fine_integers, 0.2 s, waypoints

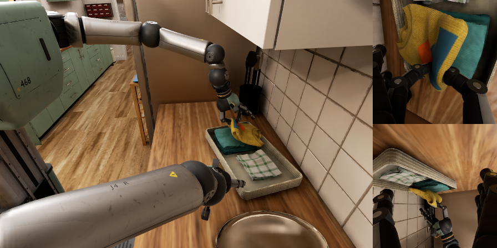R 612 -104 1035, 22 68 -70, -95 32 0, 126, tips 0 -76 145, 23 74 147, 0 74 147, -23 74 147. L 737 210 1039, 35 6 -93, -92 -14 -36, 1, tips 0 12 144, 23 -78 145, 0 -7 145, -23 -78 145. Base. Camera 524 -529 1524, 0 84 -55, 100 -3 -4
61211,-10379,103502,-14183,19700,6046,12610,0,-7619,14466,2303,7416,14708,0,7437,14688,-2303,7414,14695,73731,21048,103889,-21539,18545,-3416,147,0,1192,14405,2303,-7792,14516,0,-725,14540,-2303,-7801,14545,0,0,0

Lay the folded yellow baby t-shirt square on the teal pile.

61219,-10381,103500,-14182,19701,6047,12610,0,-7605,14474,2303,7406,14715,0,7428,14696,-2303,7404,14702,73261,20883,103082,-21645,18619,-3375,0,0,564,14187,2303,-7785,14522,0,292,14094,-2303,-7793,14550,15,-1,0
